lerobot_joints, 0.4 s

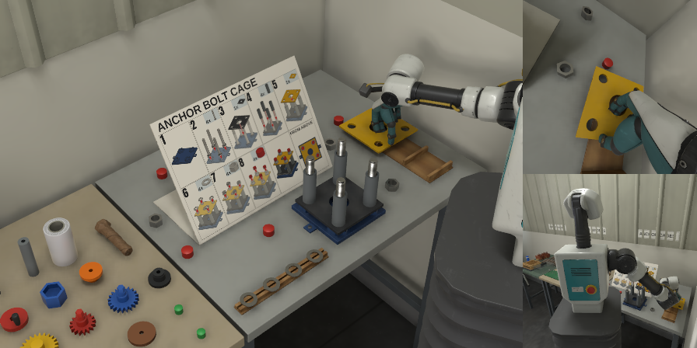R joints 2 43 73 32 -67 42, 359 -570 28, -22 25 -94, 61 -72 -33, 34, tips 15 22 124, 23 71 126, 6 72 126, -10 42 59, -22 41 54. Torso joints 456. Base. Camera 104 957 1237, 28 -70 -66, -94 -35 -2
{"j1.pos": 2.5, "j2.pos": 43.4, "j3.pos": 73.4, "j4.pos": 31.7, "j5.pos": -66.9, "j6.pos": 41.5, "grip.pos": 36, "thumb_x.pos": 14.8, "thumb_y.pos": 21.7, "thumb_z.pos": 124.1, "index_x.pos": 23.4, "index_y.pos": 70.5, "index_z.pos": 125.6, "middle_x.pos": 6.0, "middle_y.pos": 71.7, "middle_z.pos": 126.0, "ring_x.pos": -9.9, "ring_y.pos": 41.7, "ring_z.pos": 58.7, "little_x.pos": -21.7, "little_y.pos": 40.6, "little_z.pos": 53.5, "t1.pos": 455.7, "forward.pos": 0.0, "left.pos": 0.0, "turn_left.pos": 0.0}

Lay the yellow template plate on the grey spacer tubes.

{"j1.pos": 0.9, "j2.pos": 45.0, "j3.pos": 76.7, "j4.pos": 32.1, "j5.pos": -67.7, "j6.pos": 43.6, "grip.pos": 20, "thumb_x.pos": 16.9, "thumb_y.pos": 39.8, "thumb_z.pos": 119.1, "index_x.pos": 22.5, "index_y.pos": 59.5, "index_z.pos": 122.4, "middle_x.pos": 6.0, "middle_y.pos": 59.7, "middle_z.pos": 122.0, "ring_x.pos": -10.4, "ring_y.pos": 42.4, "ring_z.pos": 56.0, "little_x.pos": -21.4, "little_y.pos": 41.4, "little_z.pos": 52.4, "t1.pos": 455.9, "forward.pos": 0.0, "left.pos": 0.0, "turn_left.pos": 0.0}
